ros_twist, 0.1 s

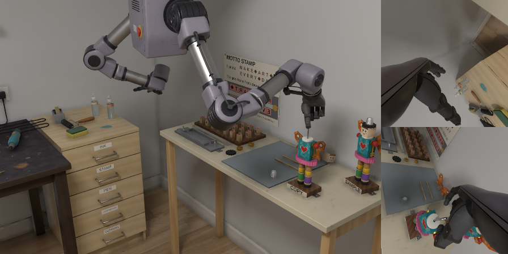R 437 -366 1053, -1 -16 -99, 61 78 -13, 31, tips 16 15 109, 24 78 110, 5 43 74, -11 40 66, -27 38 60. L 23 484 1012, -69 59 -42, -71 -66 24, 96, tips 15 12 123, 26 -105 124, 5 -106 125, -16 -106 122, -40 -102 103. Base. Camera -437 -1610 1643, 30 88 -37, 94 -33 -3

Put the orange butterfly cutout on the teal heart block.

right_twist: {linear: {x: 0.000, y: 0.000, z: 0.000}, angular: {x: 0.00, y: 0.00, z: 0.00}}
right_gripper: {position: 0.041}
right_thumb: {thumb_x: -0.008, thumb_y: -0.058, thumb_z: 0.080}
right_index: {index_x: 0.010, index_y: 0.080, index_z: 0.080}
right_middle: {middle_x: 0.000, middle_y: 0.050, middle_z: 0.181}
right_ring: {ring_x: 0.000, ring_y: 0.000, ring_z: 0.000}
right_little: {little_x: 0.000, little_y: 0.000, little_z: 0.000}
left_twist: {linear: {x: 0.000, y: 0.000, z: 0.000}, angular: {x: 0.00, y: 0.00, z: 0.00}}
left_gripper: {position: 0.096}
left_thumb: {thumb_x: 0.000, thumb_y: 0.000, thumb_z: 0.000}
left_index: {index_x: 0.000, index_y: 0.000, index_z: 0.000}
left_middle: {middle_x: 0.000, middle_y: 0.000, middle_z: 0.000}
left_ring: {ring_x: 0.000, ring_y: 0.000, ring_z: 0.000}
left_little: {little_x: 0.000, little_y: 0.000, little_z: 0.000}
cmd_vel: {linear: {x: 0.000, y: 0.000}, angular: {z: 0.00}}
